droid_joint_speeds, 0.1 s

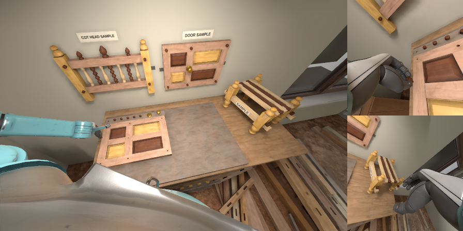R joints 120 87 -113 117 61 -56 45, 470 -426 417, 21 -2 -98, 97 -10 21, 58, tips 15 11 125, 21 84 126, 5 84 126. L joints 58 88 -110 110 17 -56 127, 278 548 109, 0 0 -100, -48 -88 0, 9, tips 15 -34 124, 24 -58 125, 7 -58 125. Torso joints 510. Base. Head 19 50. Camera 93 25 703, 61 21 -77, 33 -95 0

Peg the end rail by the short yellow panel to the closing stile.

[0.00, 0.00, 0.00, -0.01, 0.00, 0.00, 0.00, 0.39, 0.000, 0.000, 0.000, 0.000, 0.000, 0.000, 0.000, 0.000, 0.000, -0.35, 0.13, -0.18, 0.69, -0.45, -0.57, 0.81, 1.00, 0.000, 0.000, 0.000, 0.000, 0.000, 0.000, 0.000, 0.000, 0.000, 0.000, 0.000, 0.000, 0.00, 0.00, 0.00]
